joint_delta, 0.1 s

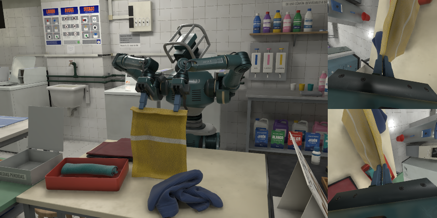R joints 125 20 -112 82 94 -68 -27, 601 -80 1136, 57 0 -82, 82 -2 57, 4. L joints 125 19 -112 82 93 -69 -27, 601 74 1134, 57 1 -82, -82 0 -57, 4. Torso joints 372. Base. Camera 1731 385 1397, -93 -30 -22, -30 95 -2

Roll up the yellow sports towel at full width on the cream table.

R495511498541501492524499 L494515500545502496527499 B500500500
